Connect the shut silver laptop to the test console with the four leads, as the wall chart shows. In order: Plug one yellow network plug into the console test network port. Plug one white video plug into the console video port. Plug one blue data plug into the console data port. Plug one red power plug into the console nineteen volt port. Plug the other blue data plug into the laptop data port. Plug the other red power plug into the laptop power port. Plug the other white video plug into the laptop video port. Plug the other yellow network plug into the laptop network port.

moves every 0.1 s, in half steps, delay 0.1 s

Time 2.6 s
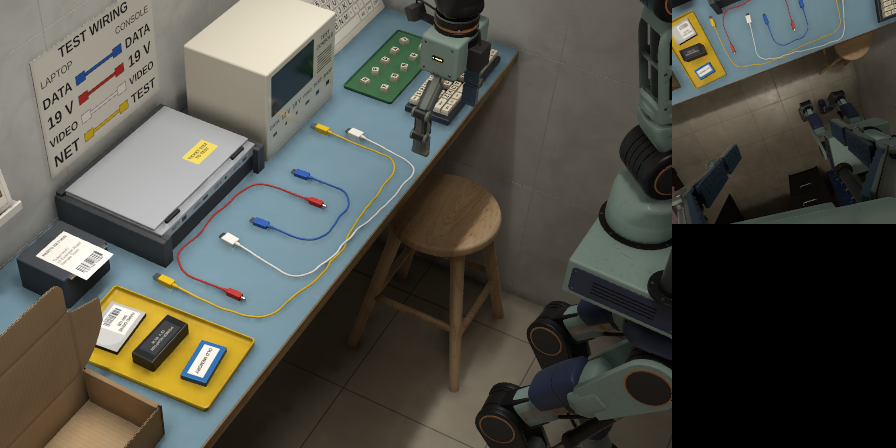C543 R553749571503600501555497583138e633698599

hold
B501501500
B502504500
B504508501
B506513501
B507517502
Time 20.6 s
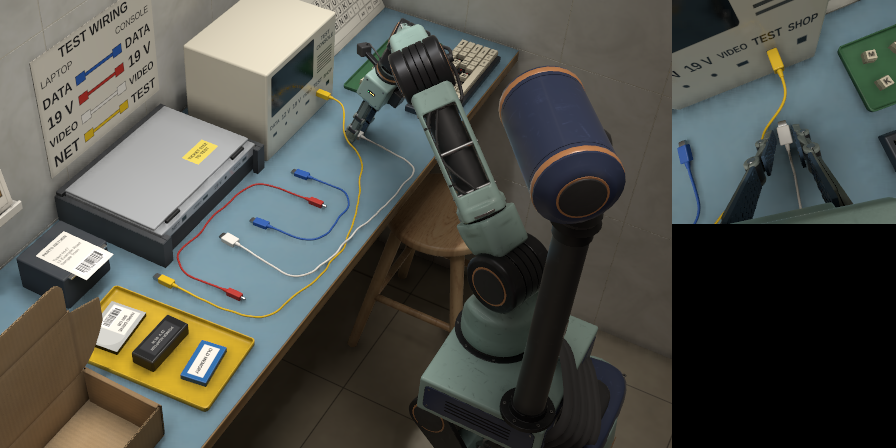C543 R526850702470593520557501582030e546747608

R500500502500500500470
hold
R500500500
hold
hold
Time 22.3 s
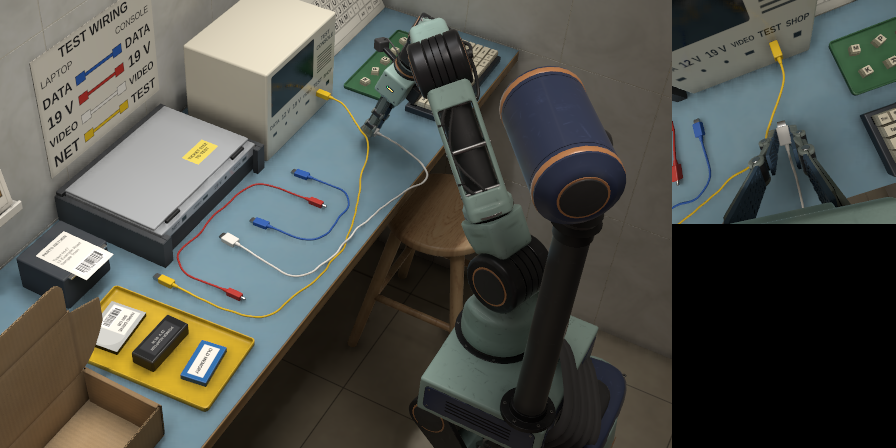C543 R533841696469593520555501583020e552740602

R436472525500494500500
R427490530500494502500
R429500530500494502500
R437508529e470536524
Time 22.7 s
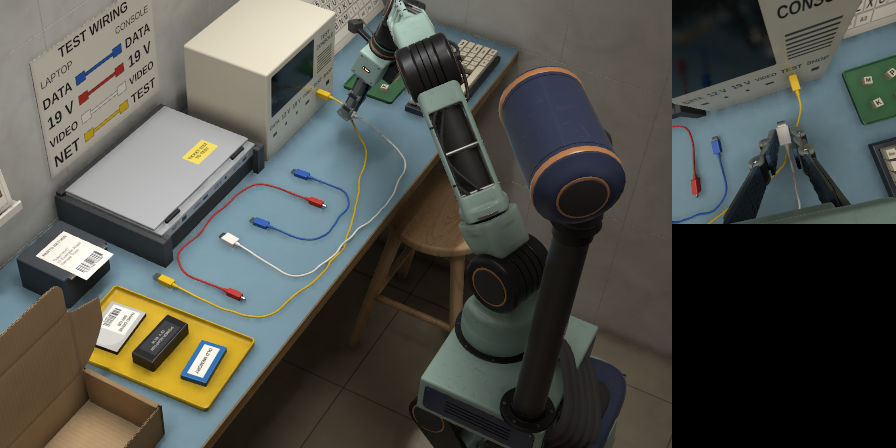C543 R519836702469593517551501586020e548744605

R448508524502498502500
R462506519
R477504514
R487502507
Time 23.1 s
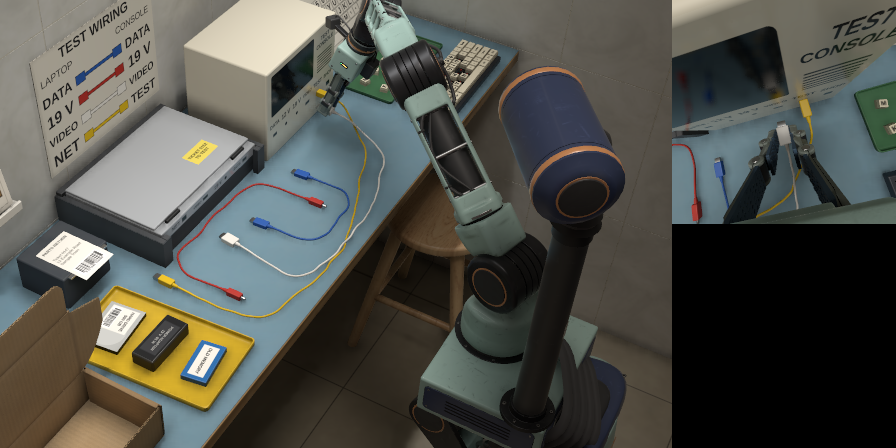C543 R509837706468593517550501587020e543751610

hold
hold
R494500505500498500500
R489500511
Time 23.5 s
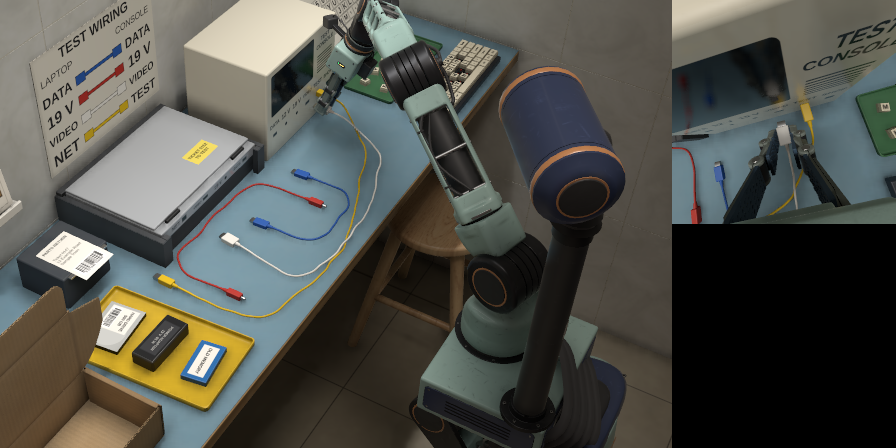C543 R508837707467593517549501587020e543752611

R487500511
R489498509
R490500505
R490500505
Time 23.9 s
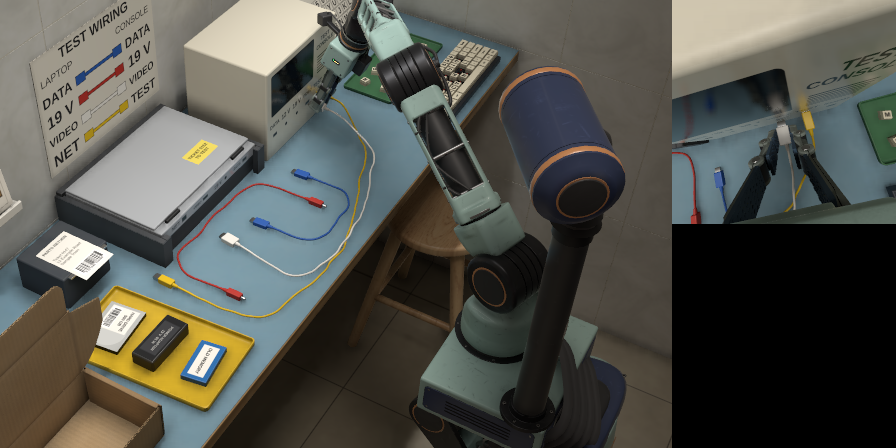C543 R505837709468593517549501587020e542754612

R489500507
R487500509
R483500511
R479500512
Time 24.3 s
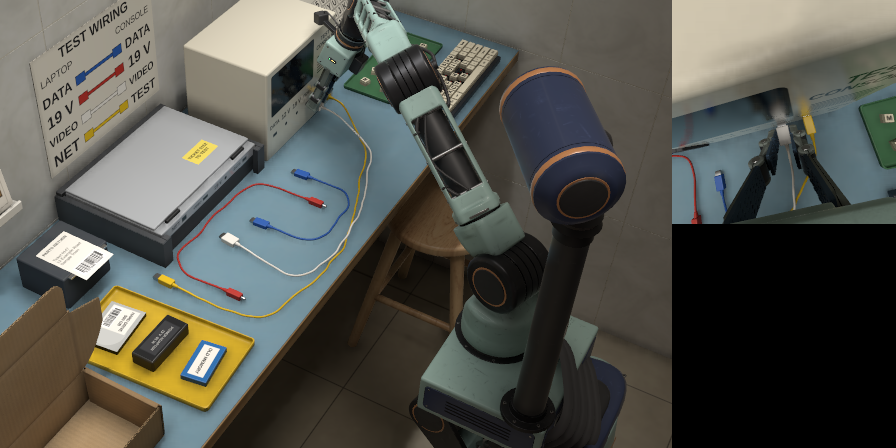C543 R504837710468594516549502587020e541756614

R481500510
hold
R496500502
R502500498
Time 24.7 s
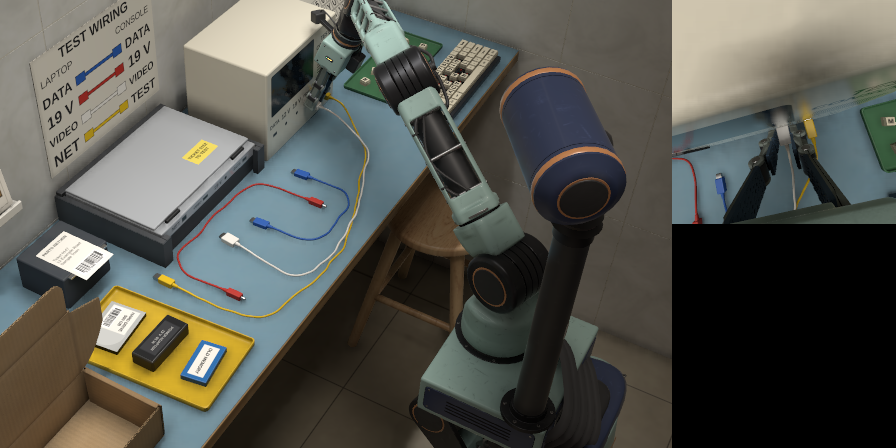C543 R503837711468594516549502587020e541757615

R504500498
hold
hold
R502500498500500500511
hold
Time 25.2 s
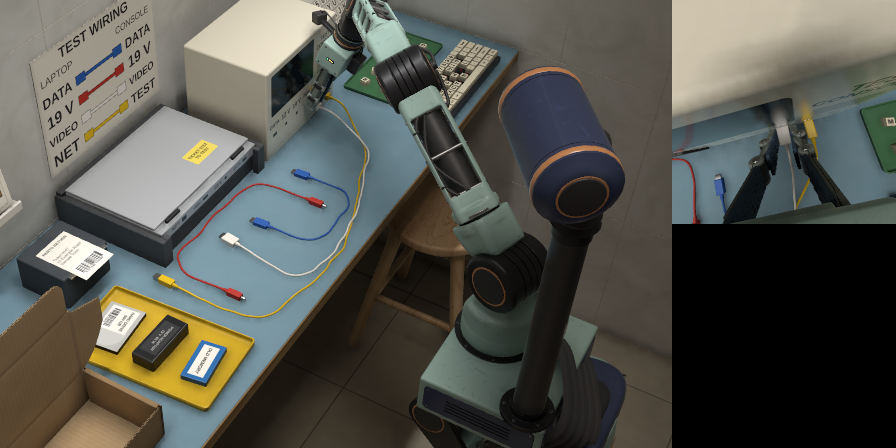C543 R503837711467593517549501587020e541756614

hold
hold
R504490498
R510472495
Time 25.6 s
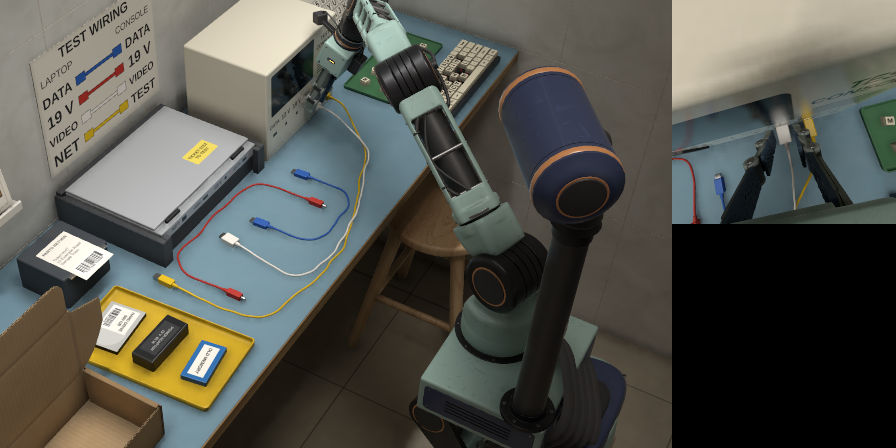C543 R503837710467593517549501587031e541755614

R514458479
R510454455
R504462430500498498500e503448436
R501472412e505444422
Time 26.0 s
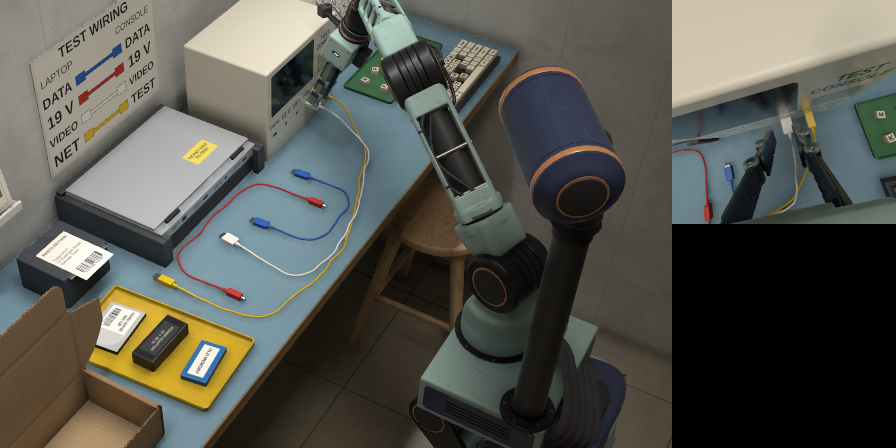C543 R505830705467593517549501587031e543749608

R498486403498496498500
R498496400
R494510399498496498500
R492520403
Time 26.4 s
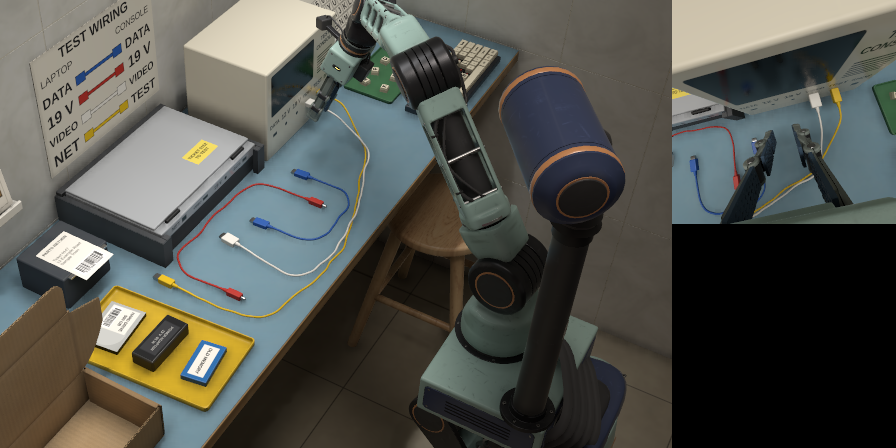C543 R505826685467593517547501588031e547737591

R491534417498496498500
R491542437
R491544461
R494538481
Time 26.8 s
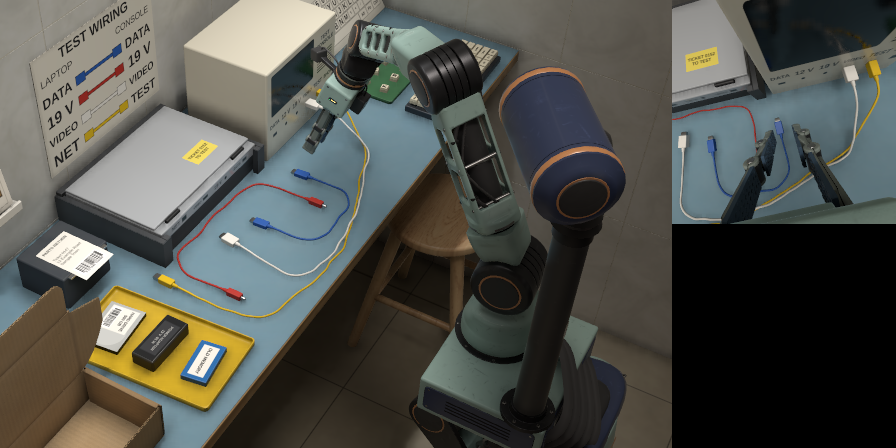C543 R504833667468593516545500589031e552731580

R497524494
R500512498
R500502500
hold
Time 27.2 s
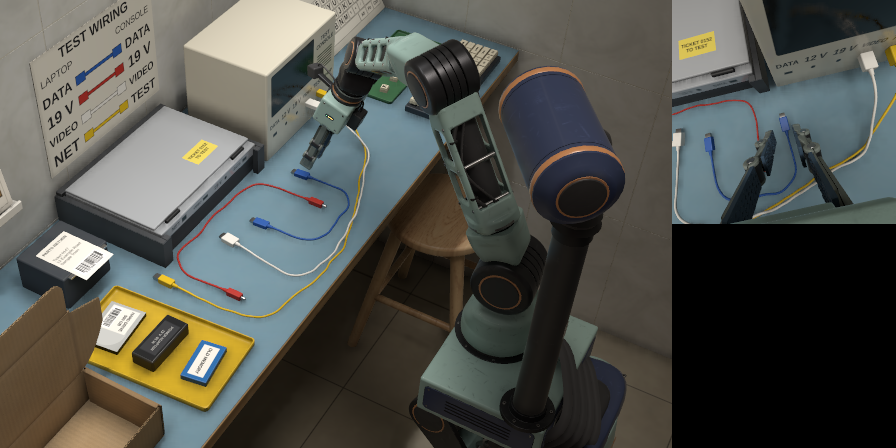C543 R503838664468593516545500589031e551731580

hold
R494514503e484508505
R487530507
R483540509
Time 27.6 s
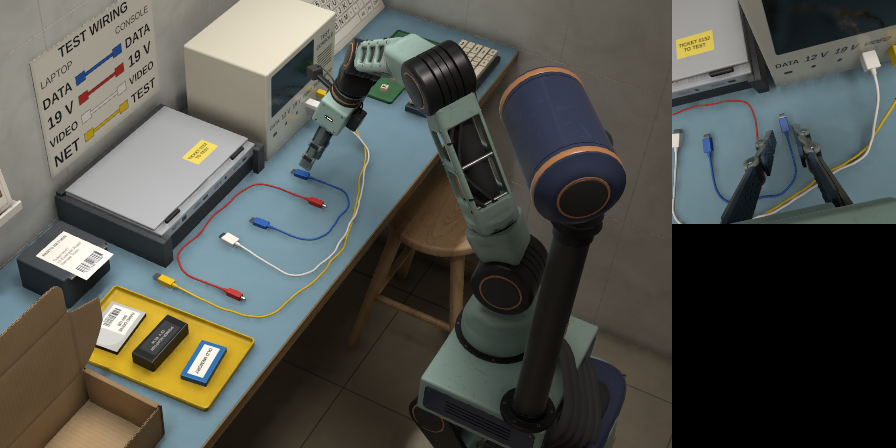C543 R502840665468594515545501589031e549732581

R485540511502498500500
R487534507
R492524505500500500500
R496514502
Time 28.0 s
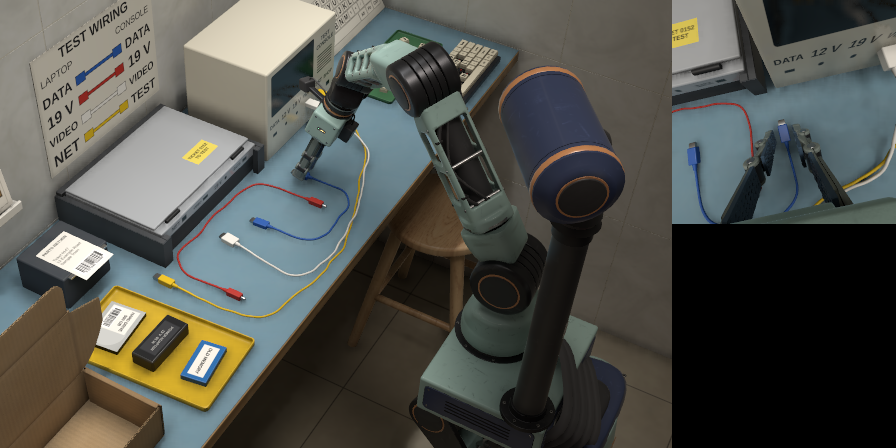C543 R499848667468593516544500590031e544736585

R498506502
hold
hold
R500500500500500500469
hold
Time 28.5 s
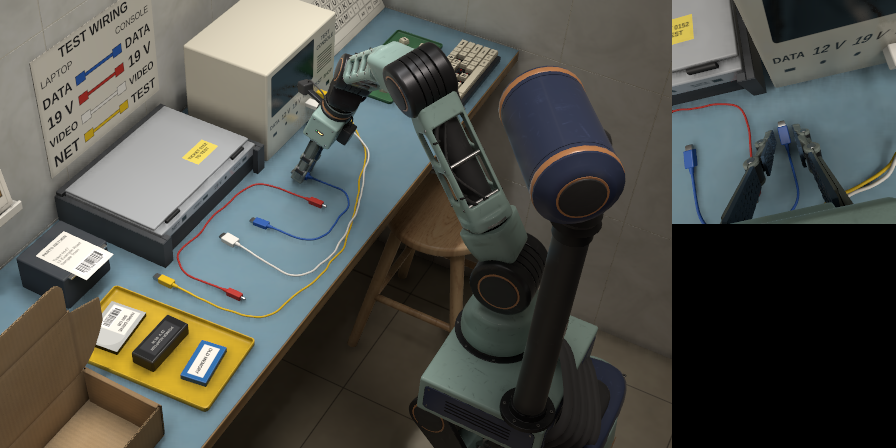C543 R498850667468594515544500590031e543736586

hold
hold
hold
hold
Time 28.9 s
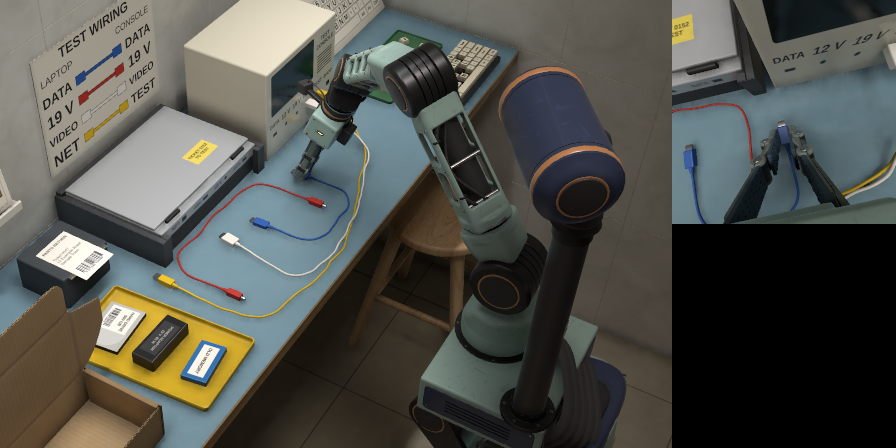C543 R498850667468594515544500590016e543737586

R500496500
R500484502
R498468506
R495456518500504500500
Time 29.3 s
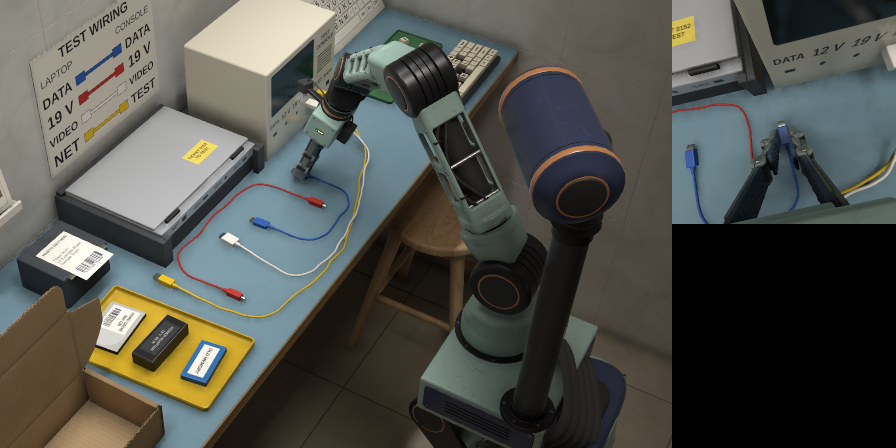C543 R498848667468594515544500590016e544736585

R489454531
R483462539500504500500
R479474540500506500500
R479484532
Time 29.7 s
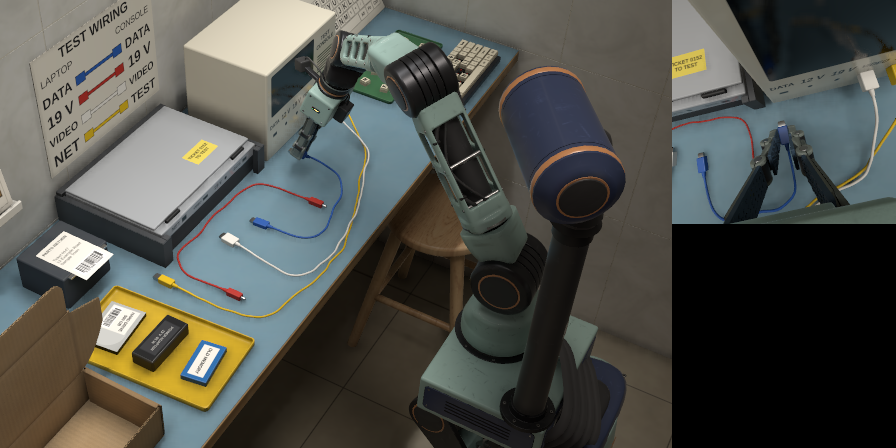C543 R496839673469594516547500588016e543737586

R482494521
R489500509
hold
hold
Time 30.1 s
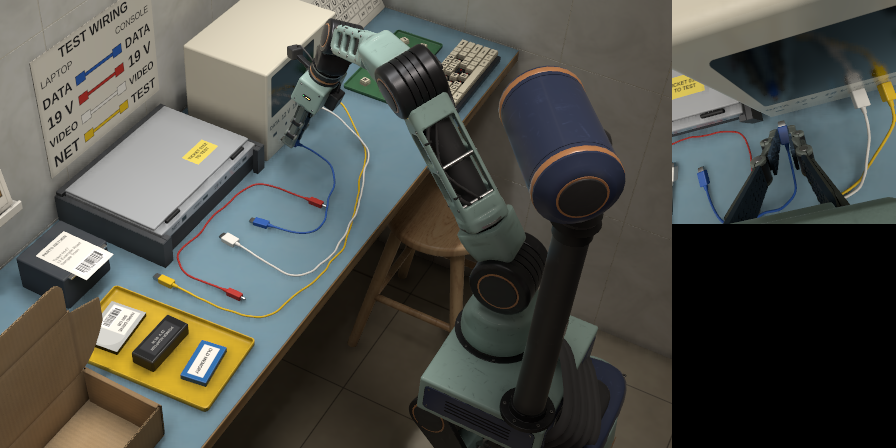C543 R492837678469594517548500588016e540739589

hold
R496498506
R491498509
R489500511
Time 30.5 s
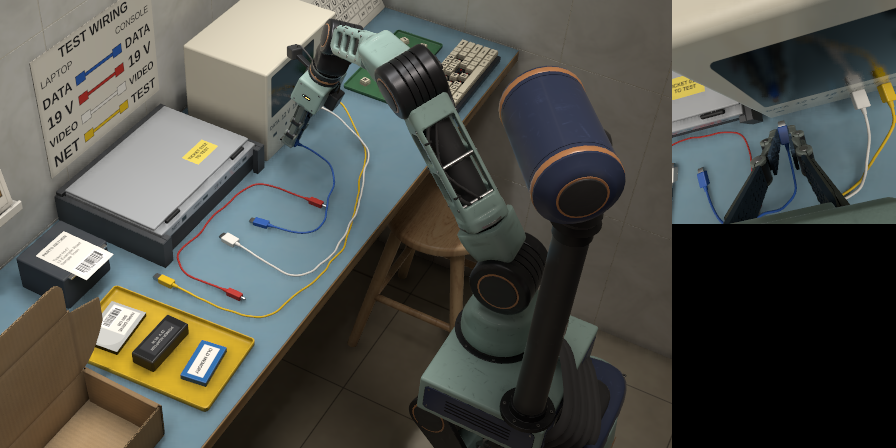C543 R492837678469594517548500588016e540740589

R489500509
R489498507e488508501
R490498505
R488500505
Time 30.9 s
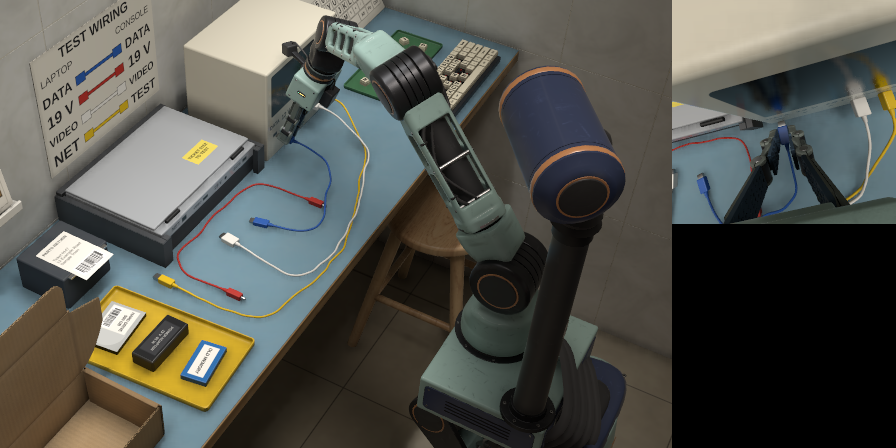C543 R490837680469594517548500588016e538742590

R485500507
R483498511
R481500510
R481500510
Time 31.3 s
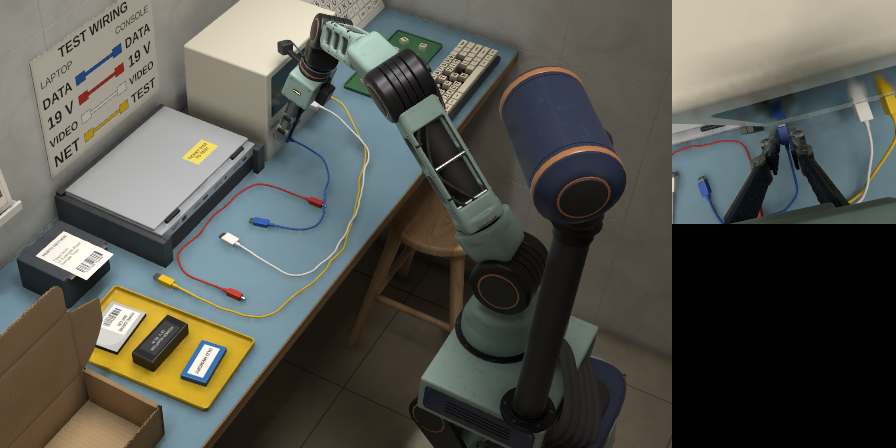C543 R488837681470594515548501588016e536744592

R485500509
R498500502
R504500498
R504500496
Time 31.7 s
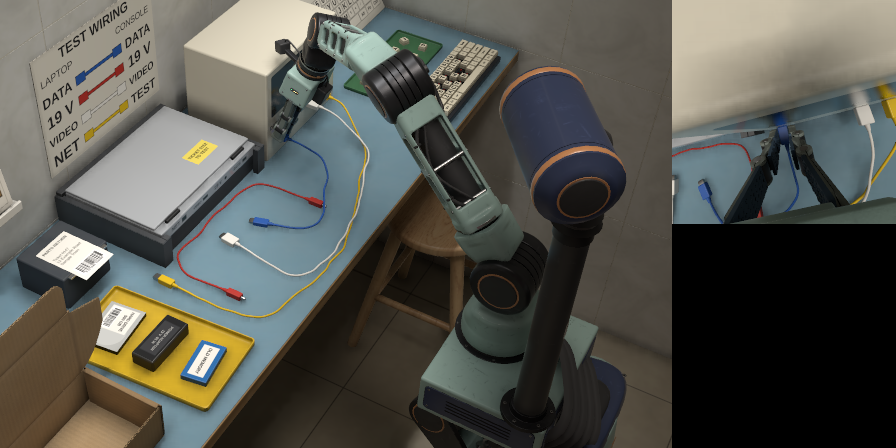C543 R487837682470594516548500588016e536744592

R504498496
hold
hold
R504498498500500500511
hold
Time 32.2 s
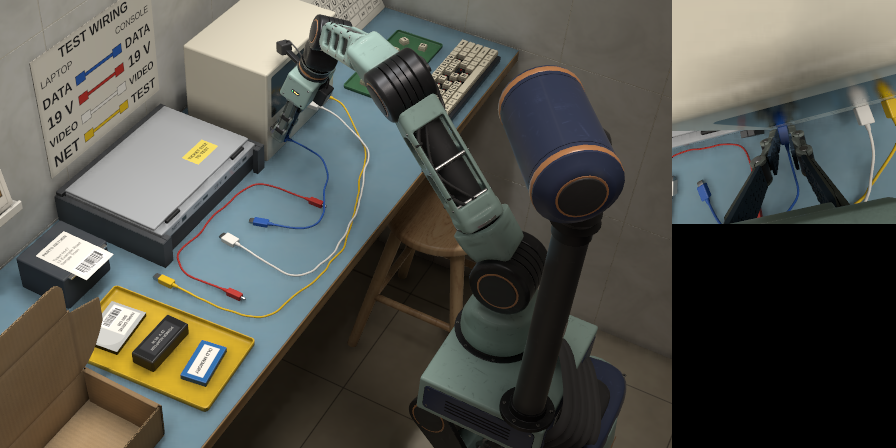C543 R487837682469593517548500588016e536743591

hold
hold
hold
hold
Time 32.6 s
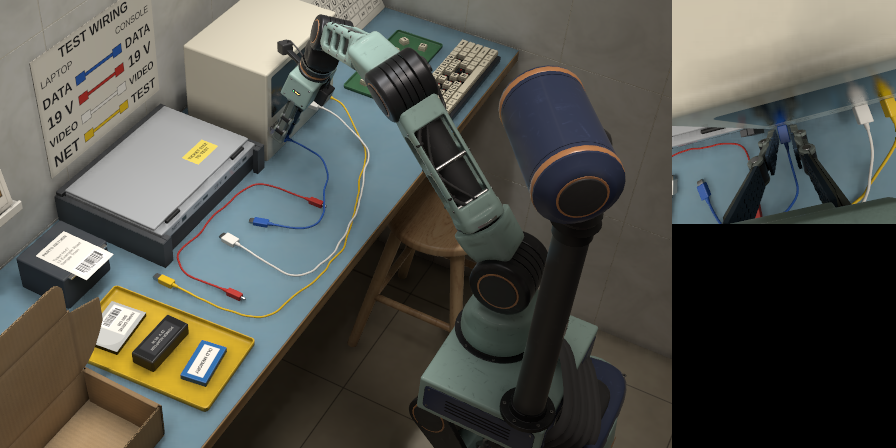C543 R487837682469593517548500588026e537743591

hold
hold
R504490496
R511472493
R513464485500510500500
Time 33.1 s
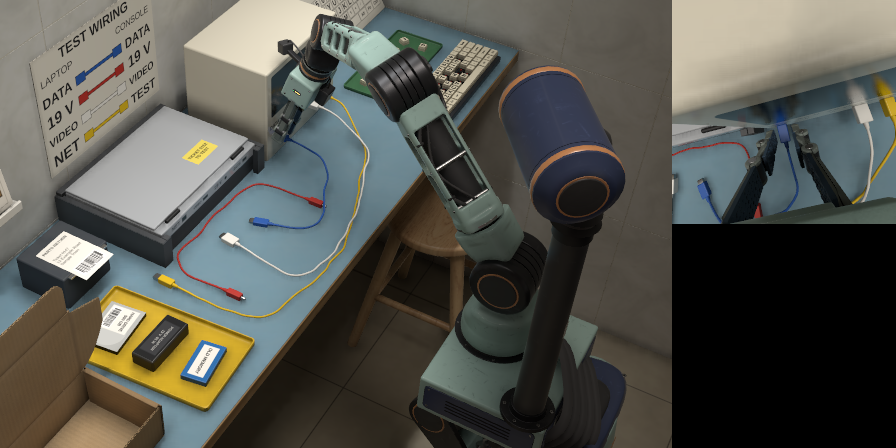C543 R488836681469593517548500588027e537742591

R512472473500526500500
R509482469500542500500
R508492471498554500500
R506498476498558498500e471504443
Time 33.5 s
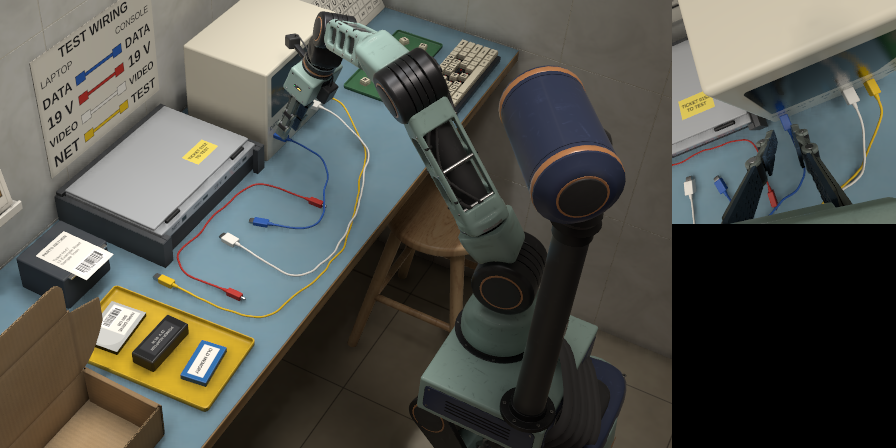C543 R491829675473593524567500574027e539737579

R504498480500560498500e462514445
R504500480500560498500e458520448
R505500482500558500500e456524454
R504502480500558500500
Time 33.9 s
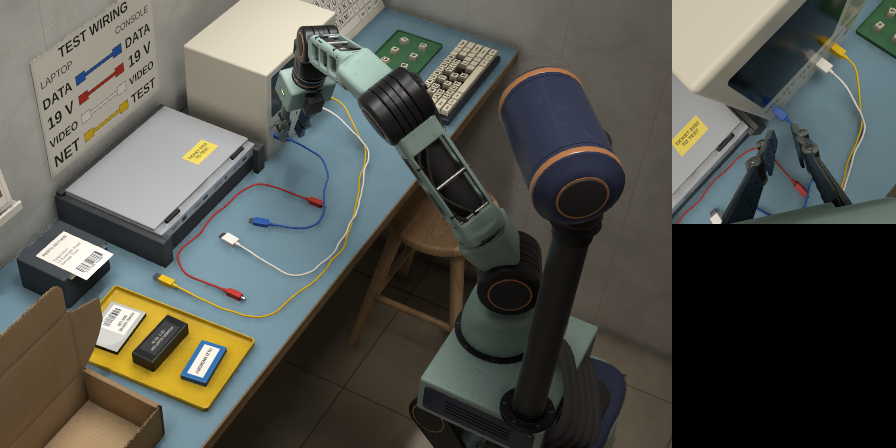C543 R492829671485593533591500542027e533739570

R503502482500560500500
R503502482498560500500
R503502482498560500500
R505502484500558498500
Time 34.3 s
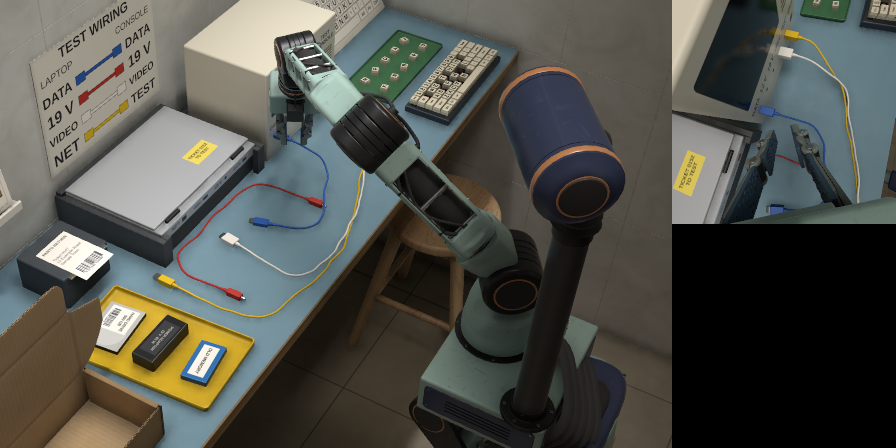C543 R493829667500593536600500498027e523747562

R503504482500558498500
R503504482500560500500e458552498
R505504482500560500500e461552507
R505504484500558500500
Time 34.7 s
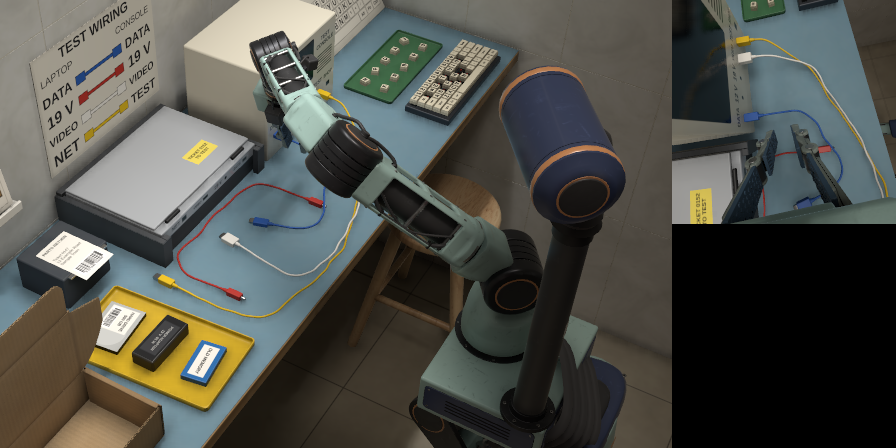C543 R494829663516593532589500454027e513757560

R505504484500558500500
R503506482498558500500
R505506482498560500500
R505506482500560500500
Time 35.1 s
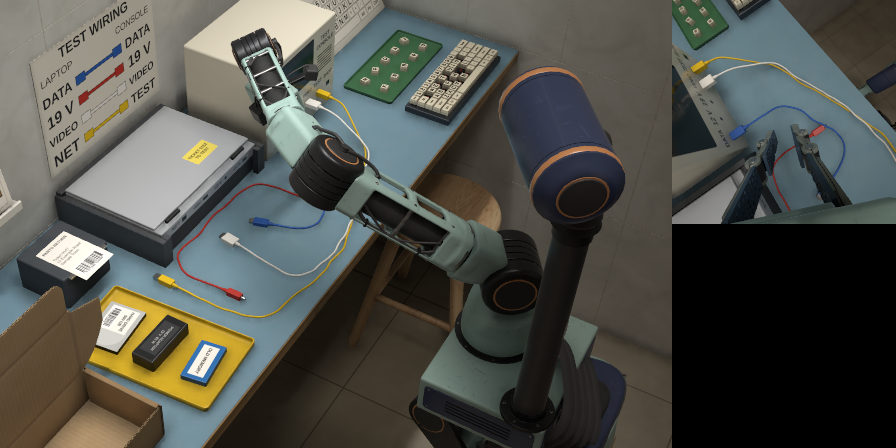C543 R495830660529593522560500420027e508766564

R503506482500558500500
R503508482500558500500e489530533
R505508482500560500500e491528533
R505510482500560500500e495522534
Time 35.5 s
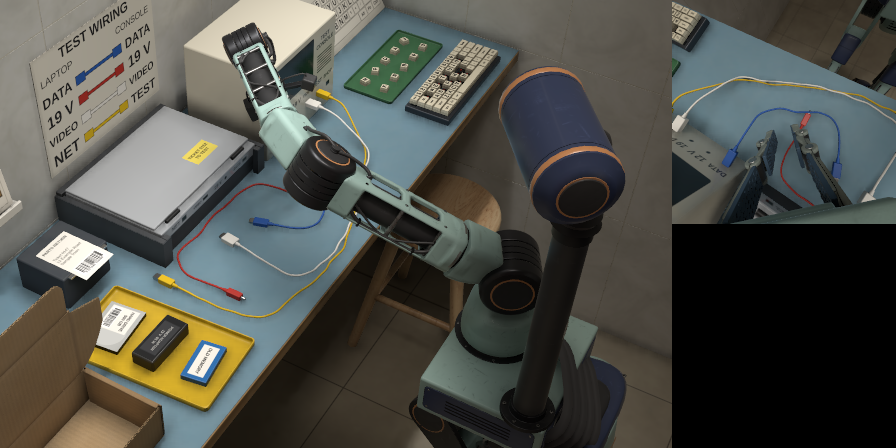C543 R495832656535593508519501402027e505772570

R505512482498556500500e500516528
R503512482498550502500e500512524
R503512484500546500500e502504518
R503512488500538500500e507494517
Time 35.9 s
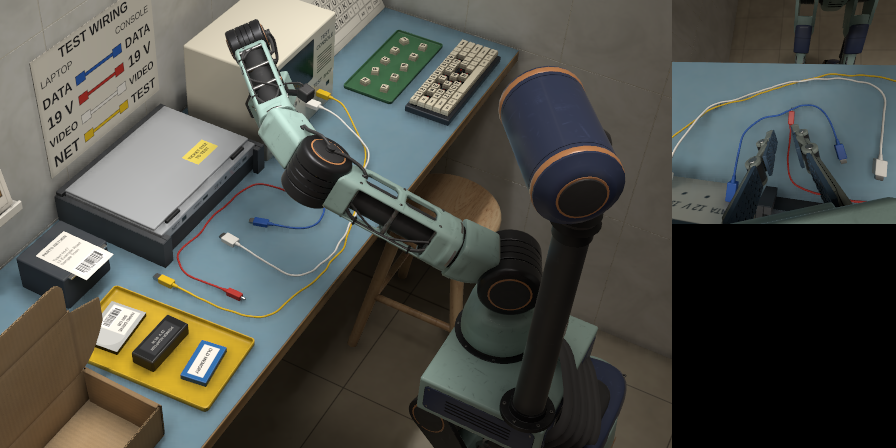C543 R496834652535593492477500403027e505776576

R503512492500530500500e507490515
R502512494500522500500
R502512496500512500500
R502510496500506502500
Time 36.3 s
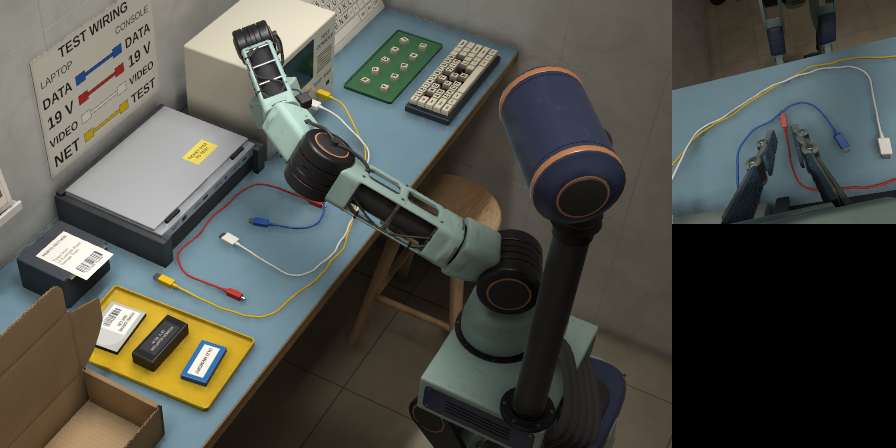C543 R497837650533593484455501411027e506775579

hold
R500500500500500500500
hold
hold
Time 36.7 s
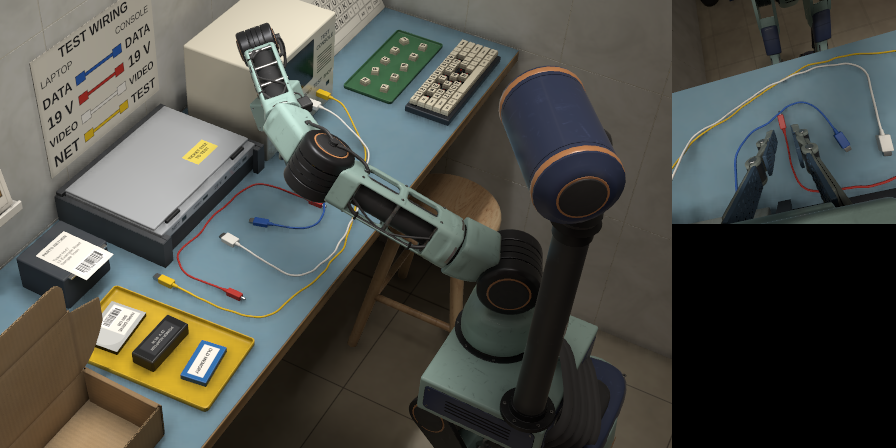C543 R497838649532593483452501412027e505775579

R502516502500500500495
R502530502
R504540500
R508538499500502500500
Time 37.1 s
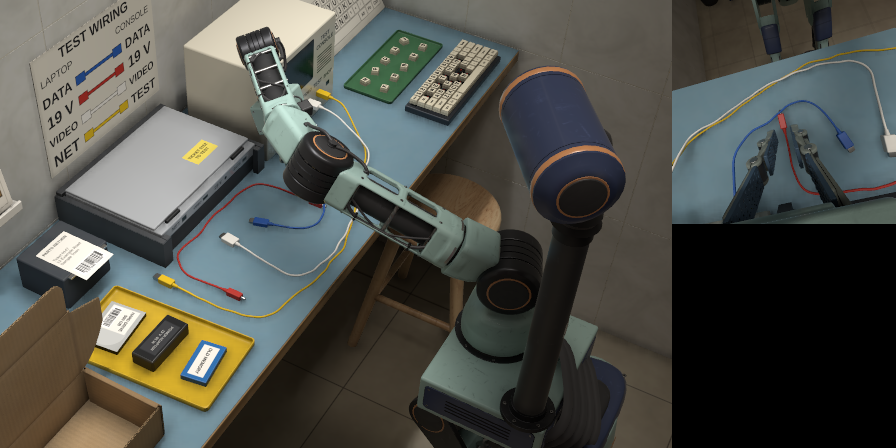C543 R498841650532593483452501412022e505776579

R517534493
R521524488
R521514486
R519506492
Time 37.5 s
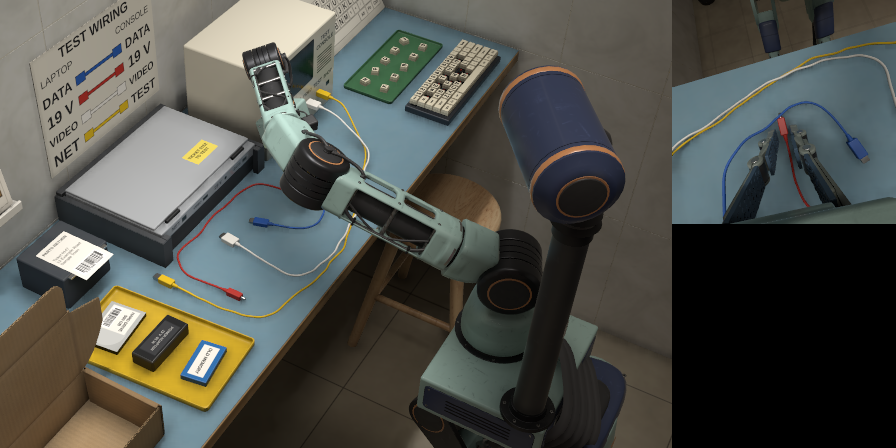C543 R501849648532593483451500413022e504778577

R510502495
hold
hold
R502500500500500498478
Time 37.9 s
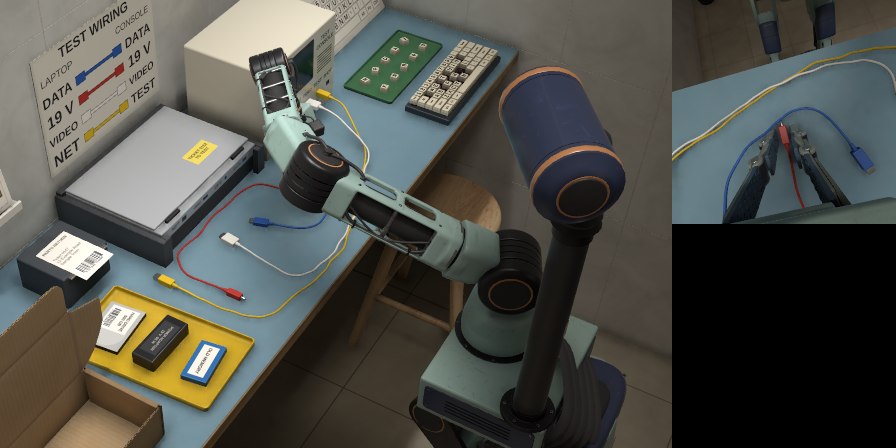C543 R503849647531593483451500413022e504777574

hold
R500500500
hold
hold
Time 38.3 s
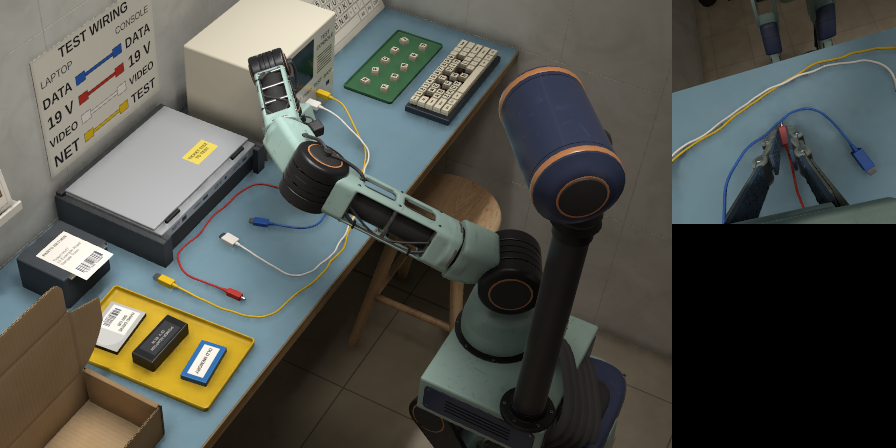C543 R504849647532593483451501413012e503777574

hold
hold
hold
R485496509
R470488518500496500500e500512524
